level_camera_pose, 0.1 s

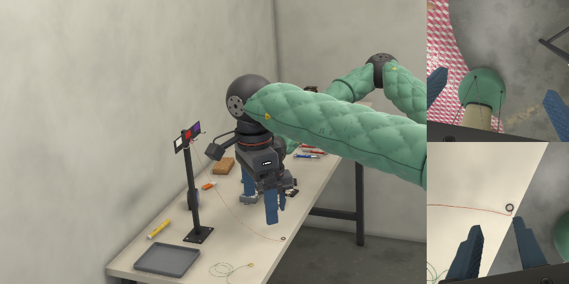R 93 961 1700, -2 100 10, 99 0 17, 35. L 29 563 1018, 0 100 0, -28 0 96, 110. Camera 1078, -4 39 92, 99 11 0
R523740675498600510599500517035 L507641505500600500472500596110

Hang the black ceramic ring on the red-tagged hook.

R526748675500600502600500510035 L507641504500600500472500596110
